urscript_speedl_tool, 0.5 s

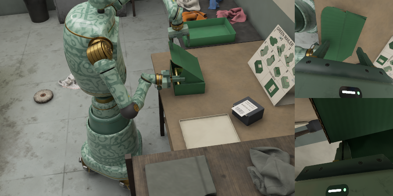R 132 1166 1475, 100 4 3, -3 -3 100, 2. L 129 1039 1620, 13 99 1, 99 -13 6, 85. Base. Camera 1282, -4 66 75, 100 6 0

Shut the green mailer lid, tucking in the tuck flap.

speedl(in_tool([0.000, 0.000, 0.000, 0.00, 0.00, 0.00]), a=5) # right
rq_move(255) # right
speedl(in_tool([-0.001, -0.015, 0.107, 0.03, 0.00, 0.00]), a=5) # left
rq_move(111) # left
set_base([0.000, 0.000, 0.000])
